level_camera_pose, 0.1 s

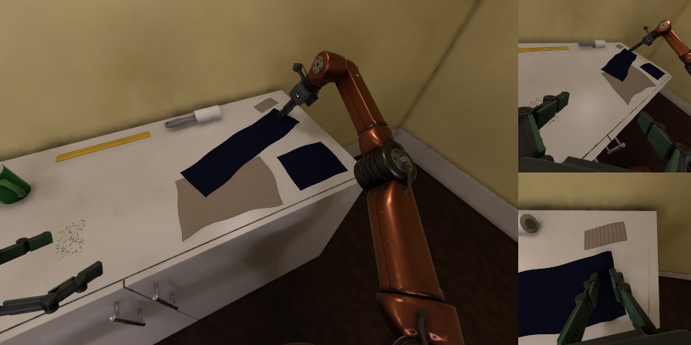R 102 510 742, -39 85 35, 67 0 74, 25. L -356 410 143, 37 53 76, 91 -6 -40, 138. Camera 1395, 0 77 64, 100 0 0
R525628435461585535567500574025 L411602286537553576591494460138

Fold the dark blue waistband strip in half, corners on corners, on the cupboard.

R526629436461585535567500574017 L411603286
